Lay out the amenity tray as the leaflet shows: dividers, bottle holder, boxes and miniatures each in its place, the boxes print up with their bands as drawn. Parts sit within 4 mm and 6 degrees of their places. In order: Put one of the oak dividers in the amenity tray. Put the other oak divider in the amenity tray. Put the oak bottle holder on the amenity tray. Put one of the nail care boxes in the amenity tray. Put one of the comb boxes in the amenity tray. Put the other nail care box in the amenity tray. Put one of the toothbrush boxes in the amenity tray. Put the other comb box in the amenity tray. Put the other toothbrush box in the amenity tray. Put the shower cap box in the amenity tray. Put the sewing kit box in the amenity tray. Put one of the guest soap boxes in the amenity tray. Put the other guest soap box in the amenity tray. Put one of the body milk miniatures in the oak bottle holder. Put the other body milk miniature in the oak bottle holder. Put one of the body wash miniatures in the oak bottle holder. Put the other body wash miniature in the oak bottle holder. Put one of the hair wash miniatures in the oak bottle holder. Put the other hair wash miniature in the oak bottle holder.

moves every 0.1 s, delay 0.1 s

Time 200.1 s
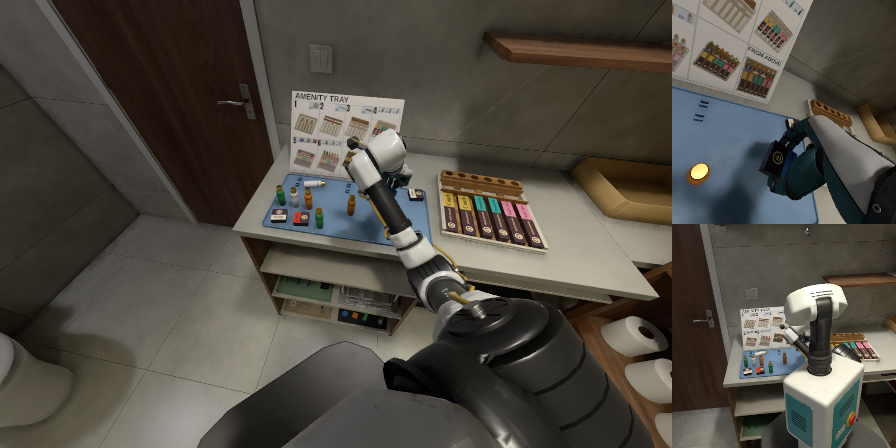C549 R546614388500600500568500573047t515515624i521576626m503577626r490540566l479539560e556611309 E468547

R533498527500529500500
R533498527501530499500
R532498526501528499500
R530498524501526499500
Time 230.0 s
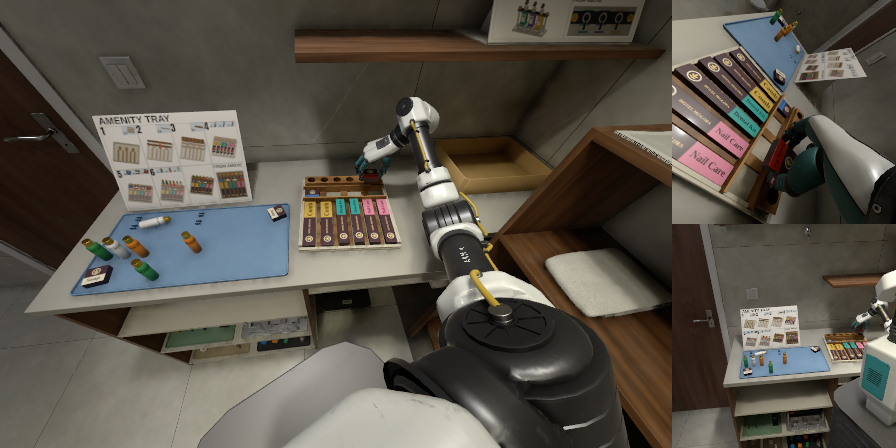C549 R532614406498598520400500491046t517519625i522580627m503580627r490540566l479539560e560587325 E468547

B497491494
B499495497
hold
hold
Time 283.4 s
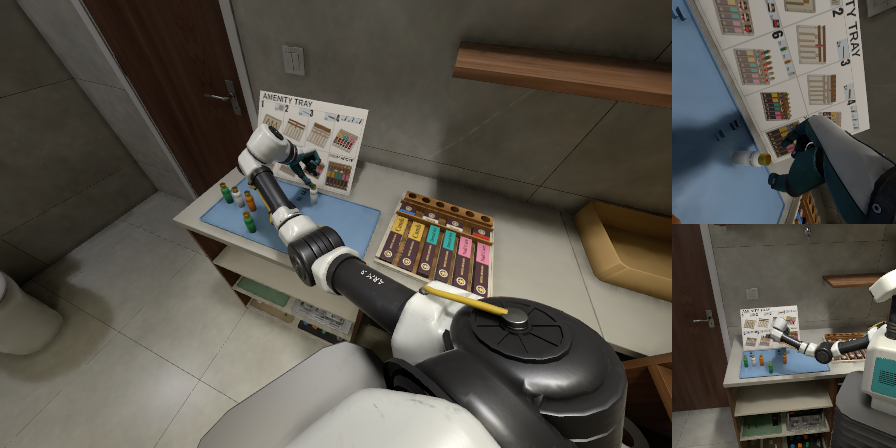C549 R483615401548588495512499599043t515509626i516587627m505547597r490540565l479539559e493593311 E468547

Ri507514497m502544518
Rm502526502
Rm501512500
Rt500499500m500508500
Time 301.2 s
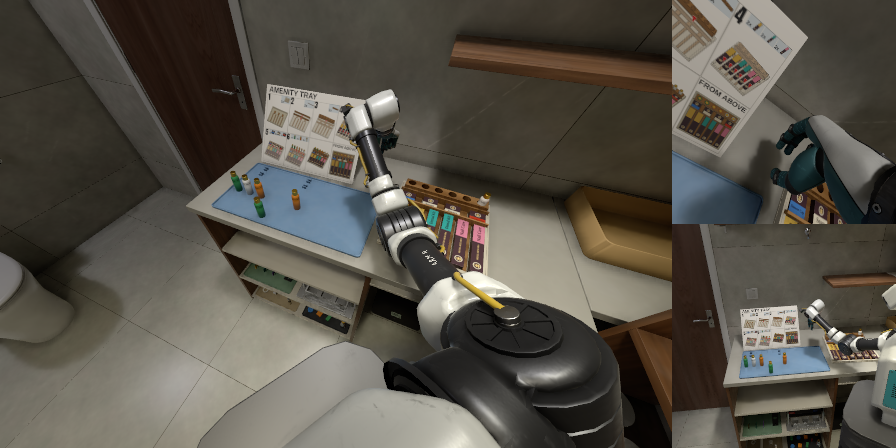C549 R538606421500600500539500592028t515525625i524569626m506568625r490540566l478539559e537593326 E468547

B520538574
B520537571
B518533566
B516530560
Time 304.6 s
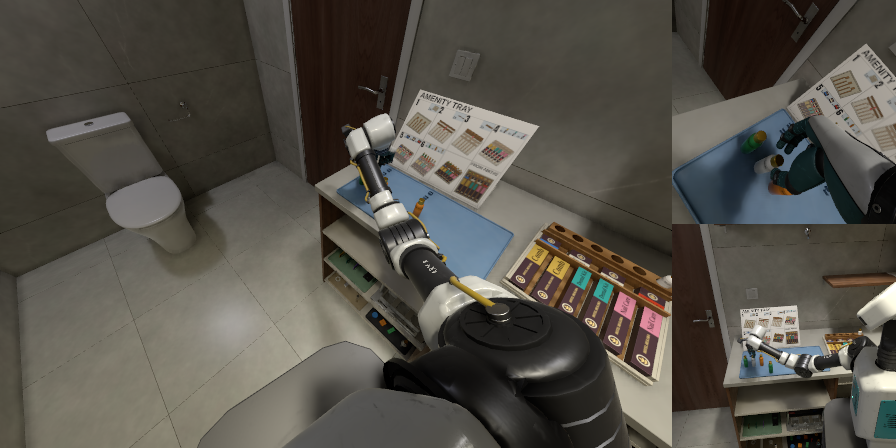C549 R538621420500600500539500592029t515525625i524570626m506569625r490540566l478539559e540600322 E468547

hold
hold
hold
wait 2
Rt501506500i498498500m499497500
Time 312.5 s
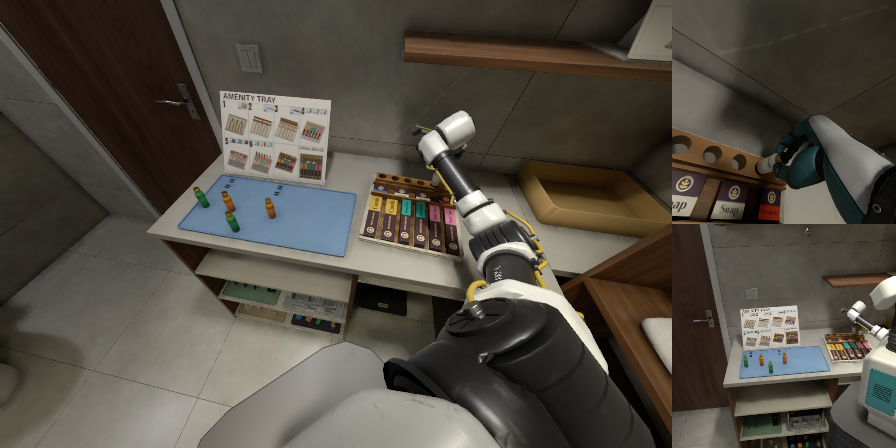C549 R591611413512599506547489587012t515533624i522561625m504560623r490540566l478539559e584588311 E468547

R498501498
R498501498
R499501498500500501500
R500501499500500502500
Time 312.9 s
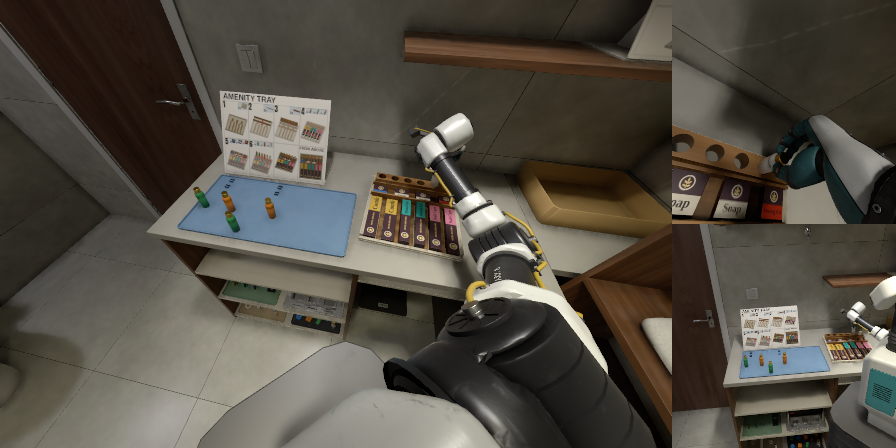C549 R591612413512599506547489587012t515533624i522561625m504560623r490540566l478539559e584589311 E468547

R502501499499500504500
R504501499499500505500
R504500499499500504500
R502499499
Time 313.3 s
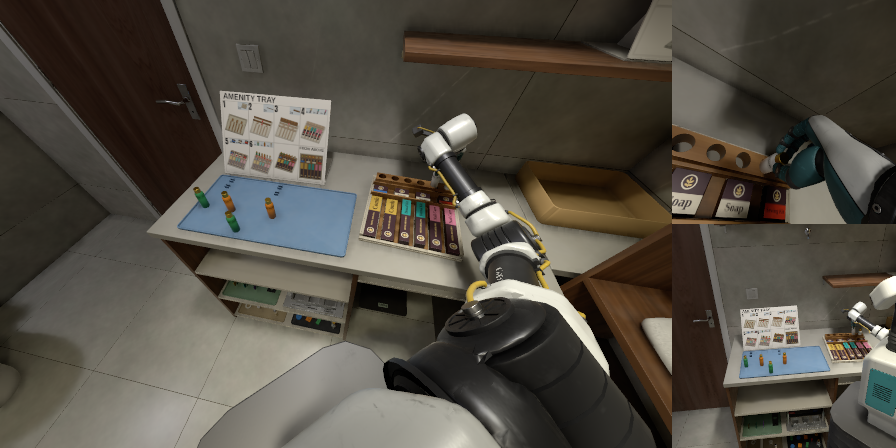C549 R592614414507600504548493587012t515533624i522561625m504560623r490540566l478539559e585587311 E468547

R500499499500500501500
hold
hold
hold
R502502499499500503500
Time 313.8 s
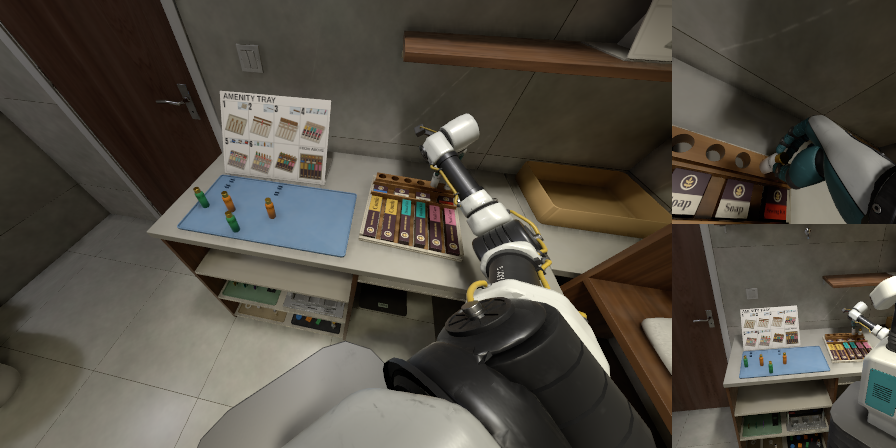C549 R592614414506600504548494587012t515533624i522561625m504560623r490540566l478539559e585587311 E468547

R504508500499500505500
R504512500499500505500
R503514499499500503500
R501511499
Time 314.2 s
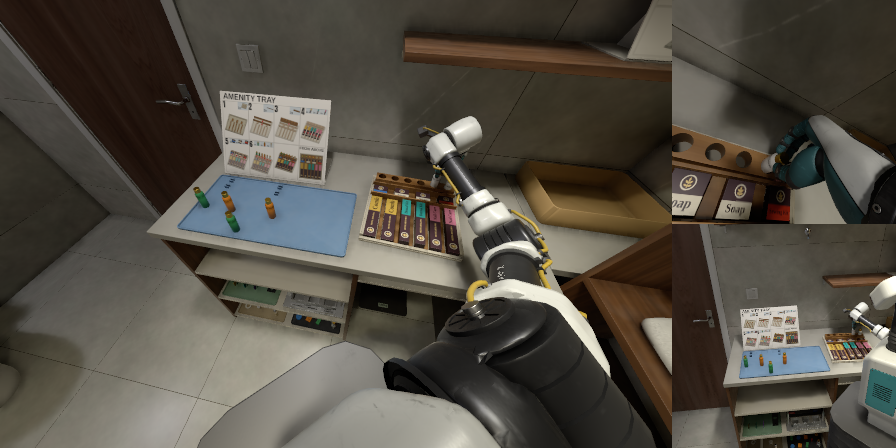C549 R593618414500600503548498588012t515533624i522561625m504560623r490540566l478539559e585587311 E468547

R500506499500500501500
R499502498
R500500498
R500499498
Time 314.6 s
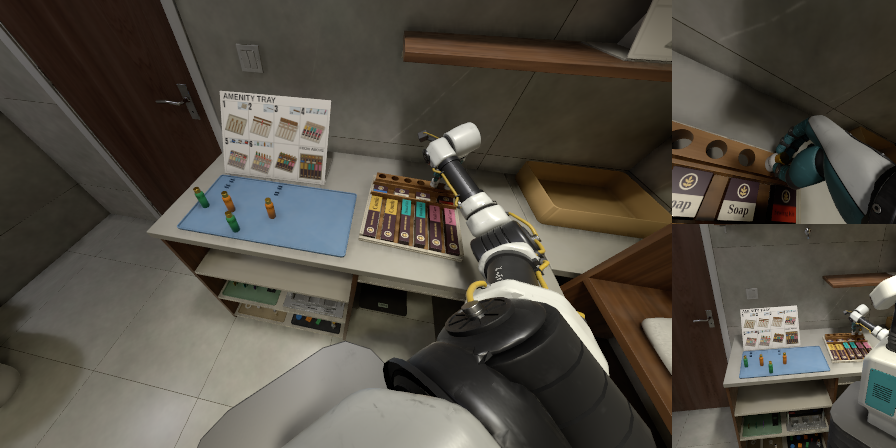C549 R593621414499600502548499588012t515533624i522561625m504560623r490540566l478539559e585588311 E468547

hold
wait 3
R499499499
hold
hold
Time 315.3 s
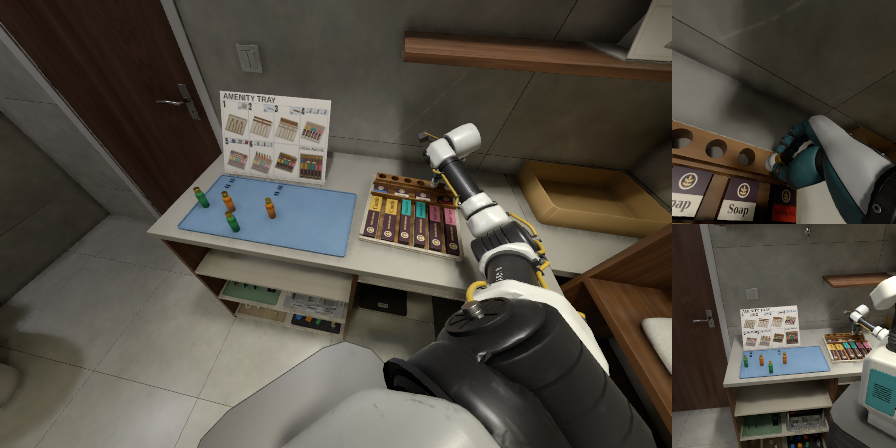C549 R594621414499600502548499588012t515533624i522561625m504560623r490540566l478539559e584588311 E468547

hold
Rt500501500i500499500m500498500
Rt500499500i500499500m500499500
Rt500498500i500502500m500502500
Rt500496500i500505500m500505500
R500499498t500493500i500508500m500508501
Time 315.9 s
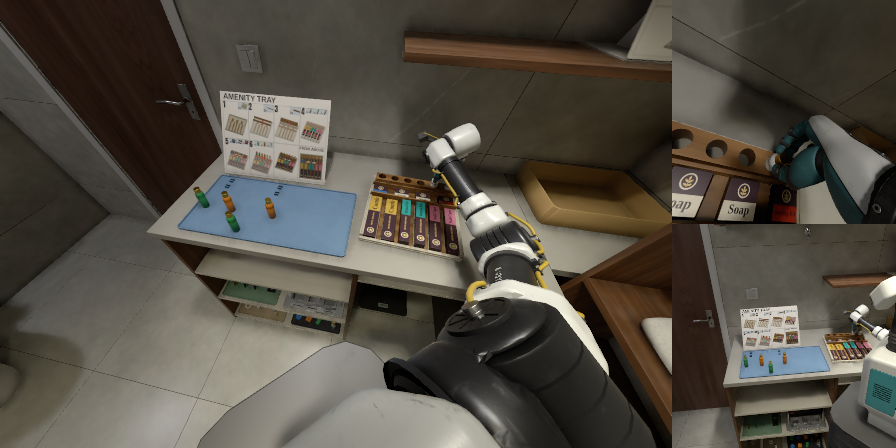C549 R594622414499600502548499588015t515531625i522562625m504561623r490540566l478539559e584588311 E468547

Ri501505500m501508501
Rm502503501
Rt500499499m502501501
R499491499
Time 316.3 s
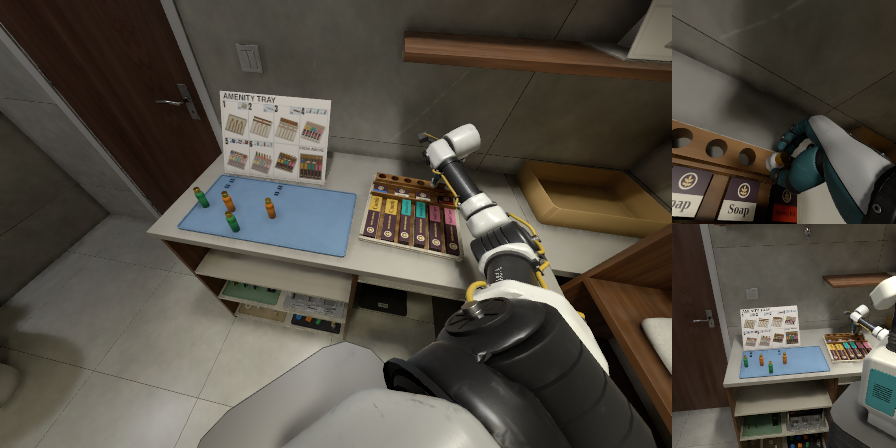C549 R594622414499600502548499588028t515525625i523568625m505568624r490540566l478539559e584588311 E468547

R498479498
R492475497500498500500i501501500
R482482494500494500500
R470492491500489500500
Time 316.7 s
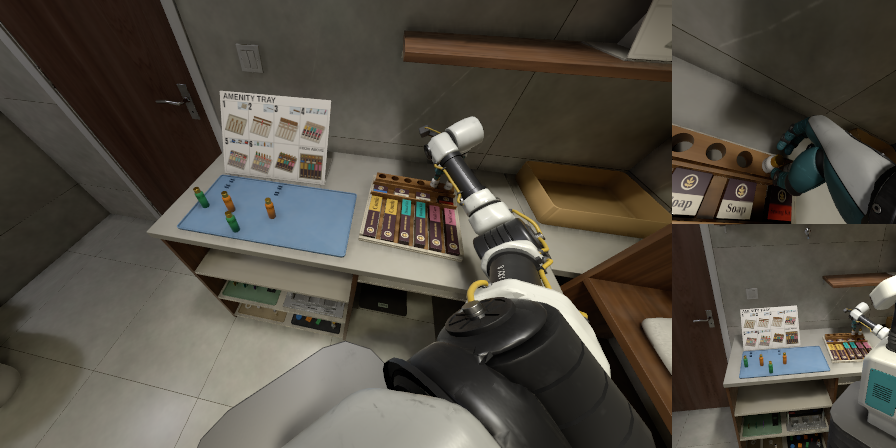C549 R592616414499600502547499588028t515525624i523568625m506568625r490540566l478539559e586586311 E468547

R457496489500485500500
R448498487500482500500
R443498486500481500500
R442498486499480500500
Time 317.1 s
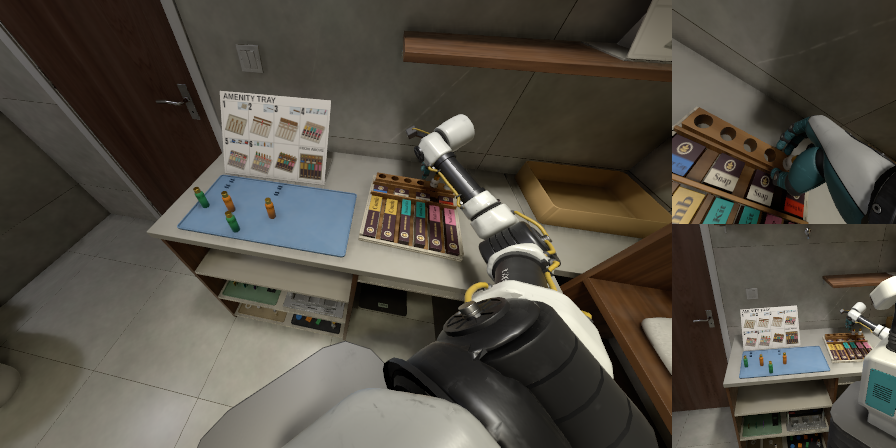C549 R574615410499600502527498596028t515525624i524569625m506568625r490540566l478539559e587588308 E468547

R442498486499480500500
R443498487500480500500
R442499487500480500500
R442498487500480500500
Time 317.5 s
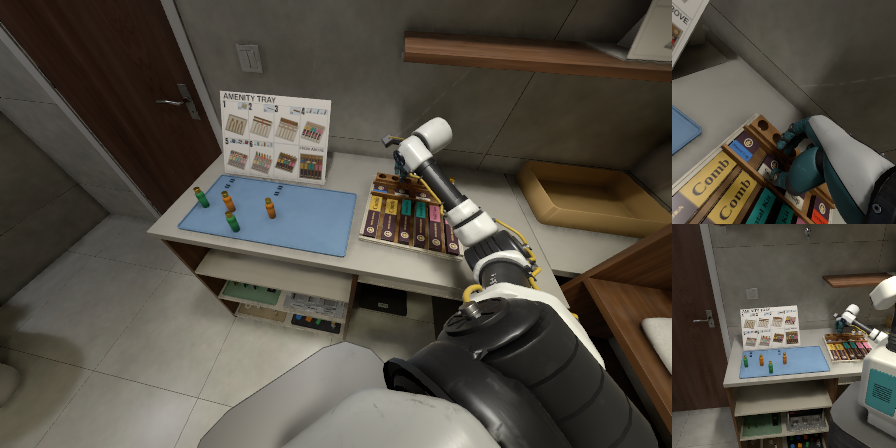C549 R552615405499600501500499600028t515525624i524569625m506568625r490540566l478539559e579597310 E468547

R443498486500480500500
R443498486500480500500
R443498486500480500500
R442498486499480500500
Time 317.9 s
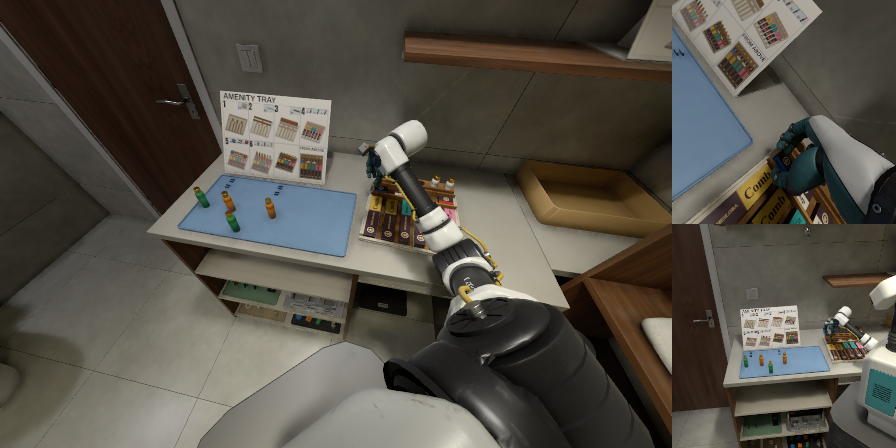C549 R529615400499600501472499596028t515525624i524569625m506568625r490540566l478539559e563605312 E468547

R442499486500480500500
R442499486500480500500
R442498486500480500500
R443498486500480500500
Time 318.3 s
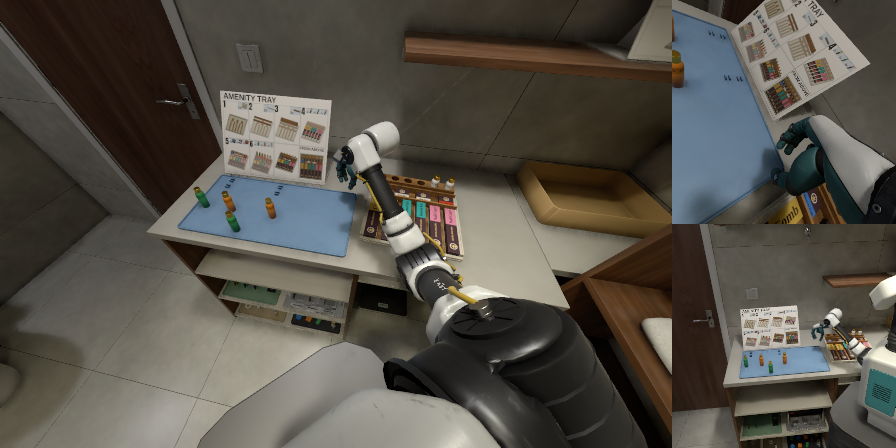C549 R506615395499600500447499585028t515525624i524569625m506568625r490540566l478539559e542610313 E468547

R442498486500480500500
R443498486500480500500
R443498486500480500500
R443498486500481500500
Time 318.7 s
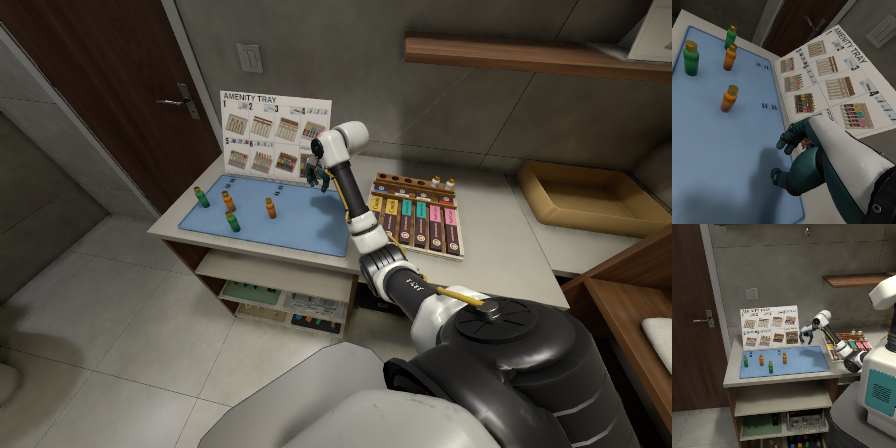C549 R483615390499600500426500567028t515525624i524569625m506568625r490540566l478539559e522609312 E468547

R443498486500481500500
R444498486501481500500
R446498486501481500500
R454498488500484500500
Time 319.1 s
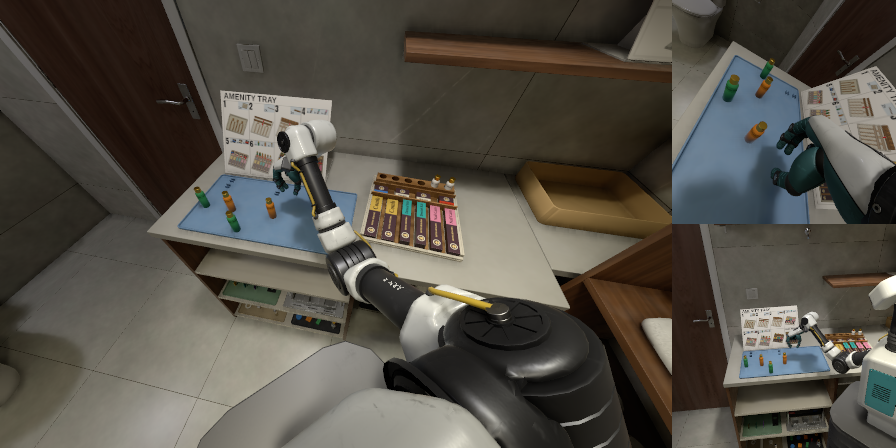C549 R461615385500600500411500545028t515525624i524569625m506568625r490540566l478539559e505603311 E468547

R466498491500488500500
R481500494500493500500
R492504497
R498506498
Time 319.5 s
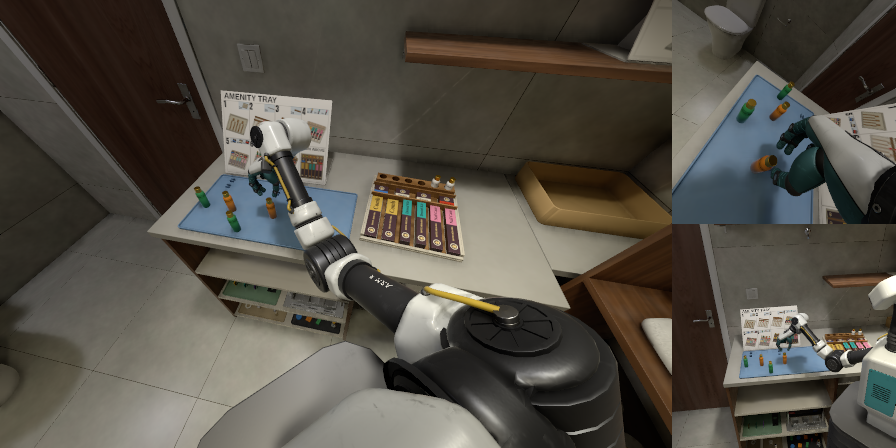C549 R449615382500600500405501531028t515525624i524569625m506568625r490540566l478539559e500600311 E468547

R500505499
R500503499
hold
hold
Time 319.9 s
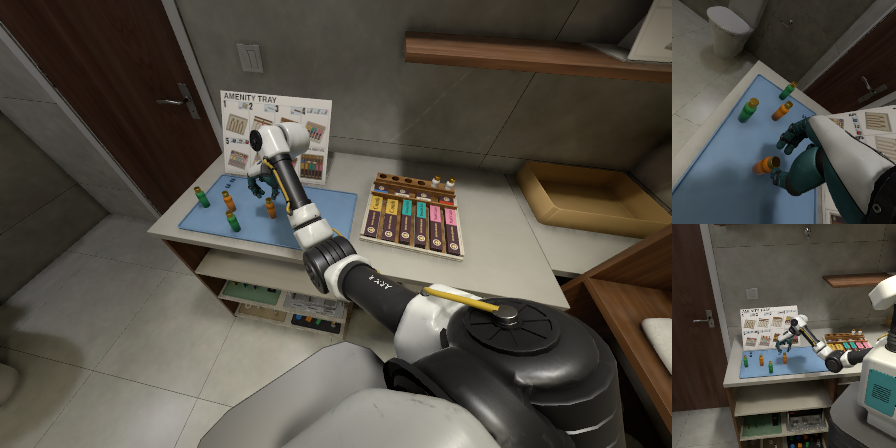C549 R449617382500600500405500531028t515525624i524569625m506568625r490540566l478539559e500600310 E468547

hold
R501498498i500501500m501501500
R502500498
R501507498
R500513499
